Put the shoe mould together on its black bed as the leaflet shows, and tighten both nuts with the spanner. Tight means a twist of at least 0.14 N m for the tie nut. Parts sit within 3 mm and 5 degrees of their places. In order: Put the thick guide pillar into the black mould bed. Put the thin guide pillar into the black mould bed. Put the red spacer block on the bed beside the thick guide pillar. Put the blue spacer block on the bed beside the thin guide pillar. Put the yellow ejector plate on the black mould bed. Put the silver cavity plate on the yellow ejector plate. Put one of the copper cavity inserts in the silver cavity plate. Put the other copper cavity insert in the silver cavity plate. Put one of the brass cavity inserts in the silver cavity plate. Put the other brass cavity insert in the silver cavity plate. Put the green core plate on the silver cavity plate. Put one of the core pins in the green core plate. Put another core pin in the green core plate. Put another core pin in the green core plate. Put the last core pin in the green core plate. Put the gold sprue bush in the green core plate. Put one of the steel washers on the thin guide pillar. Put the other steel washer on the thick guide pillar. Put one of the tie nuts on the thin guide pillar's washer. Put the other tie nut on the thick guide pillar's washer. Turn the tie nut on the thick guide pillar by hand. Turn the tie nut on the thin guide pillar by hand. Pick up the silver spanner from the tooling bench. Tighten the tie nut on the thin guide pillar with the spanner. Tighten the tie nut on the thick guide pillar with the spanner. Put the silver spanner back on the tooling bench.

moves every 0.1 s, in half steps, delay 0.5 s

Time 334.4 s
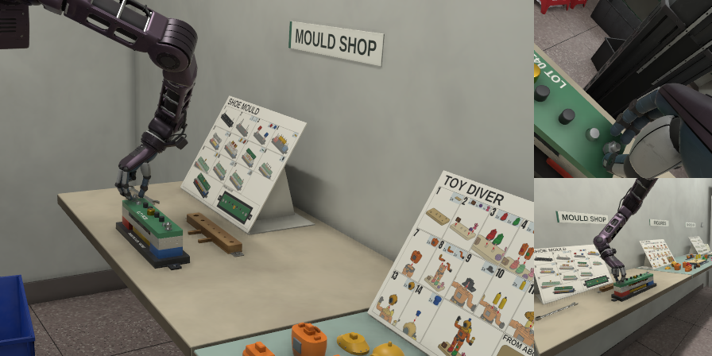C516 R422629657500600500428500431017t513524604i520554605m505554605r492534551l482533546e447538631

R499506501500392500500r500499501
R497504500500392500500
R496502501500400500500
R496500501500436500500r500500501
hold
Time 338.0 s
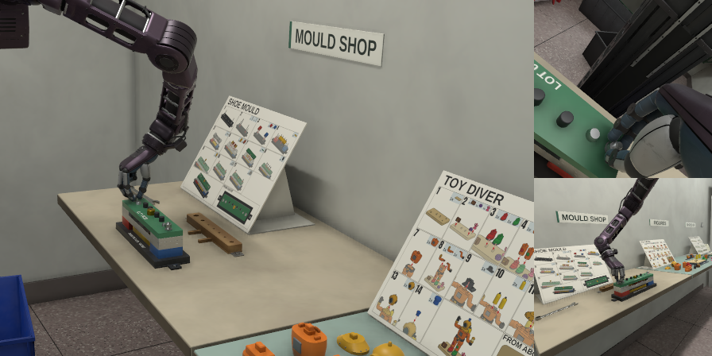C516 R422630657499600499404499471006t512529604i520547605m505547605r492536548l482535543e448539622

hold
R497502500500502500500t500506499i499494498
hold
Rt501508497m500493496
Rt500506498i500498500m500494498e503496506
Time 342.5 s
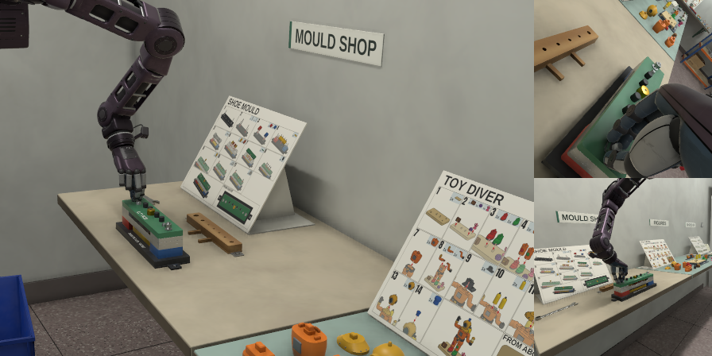C516 R423630657501600499539499408007t512527605i520546605m505548606r492534552l482533547e439535650

R497500500500608500500l500500499
R496500501500608500500
R497500500501610499500e519502419
R497500500501608499500
R499500501501608499500e512494417
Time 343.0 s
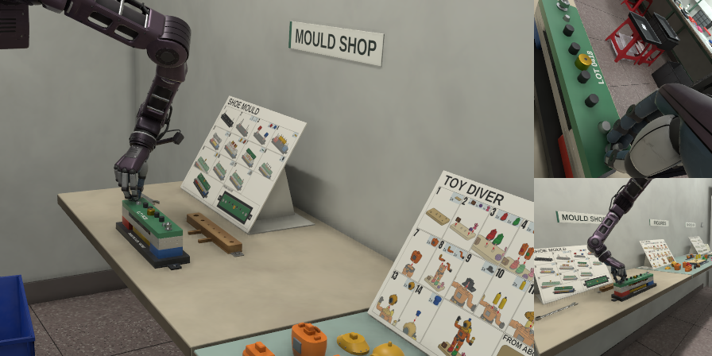C516 R422630657500600499436499423007t512527605i520546605m506548606r492535551l482534546e445538636

R499500501500586500500
R499500501500544500500
Rt503504499m499494498r500500499
hold
hold
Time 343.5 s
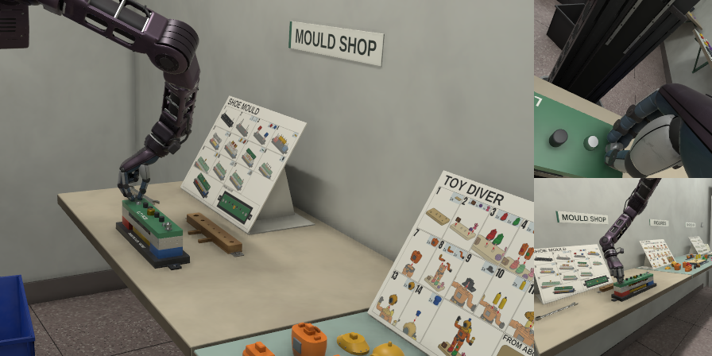C516 R422630657500600499400500502007t512528605i520546605m506549606r492535551l482534545e449538616

Rt501503499m499496498
Rt500501500i500499500m500499500
Rt500499500i500501500m500502500
Rt500497500i500503500m501504500
Rt500495500i500506500m501505500
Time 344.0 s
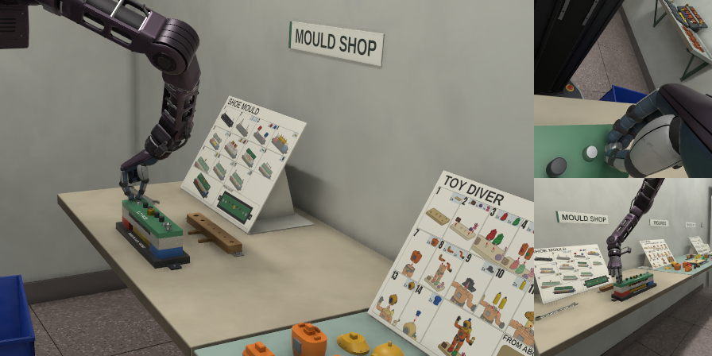C516 R422629657500600499402500521007t512528605i520546605m505549606r492535550l482534545e449537611

Rt500495500i500510500m500506500r500500502l500500501
Rt500498500i500509500r500498503
Ri500504500m499501500
R497496500r500499502l500500501
R497478500i500498500r500501503l500500501
R496460496500494500500i500499500l500500501
R486450488500474500500r500500501l500500501
R477452478500452500500r500500501l500499503e511468509
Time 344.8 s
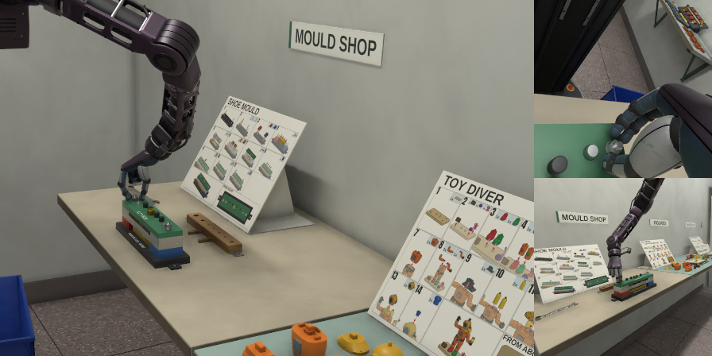C516 R422630657500600499402500521020t512523605i520556605m506556606r492534552l482534546e449537612

R471468472500436500500e508476523
R467484471500428500500e503488533
R466492469500426500500e500496538
R467496468500426500500e497500541
R467498465499426501500e493510537
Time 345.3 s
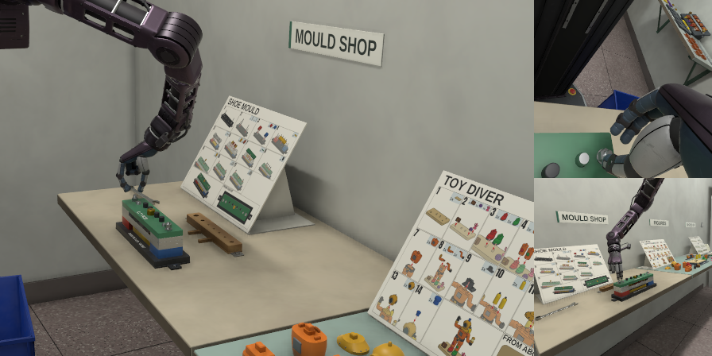C516 R420622655500600499400500509019t512523605i520555605m505555606r492534555l482534548e452531611

R466498466499426501500e492514532
R466498466500426500500
R467498468500426500500
R467496468500426500500e486502558
R468496469500428500500e482502563
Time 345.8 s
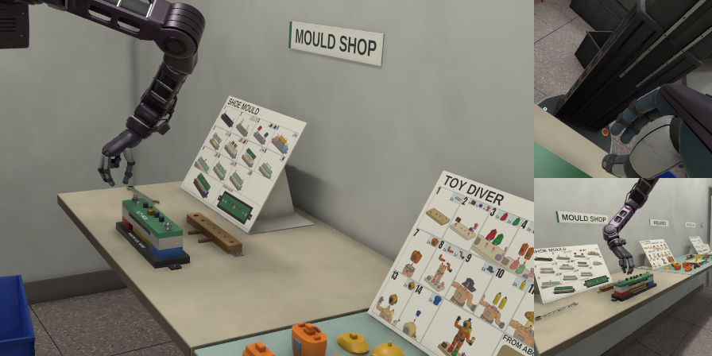C516 R413618647501600500416501446019t512523605i520555605m505555606r492534556l482533550e452530620

R471498472499436499500
R475498477499450499500
R485498487500472500500
hold
hold
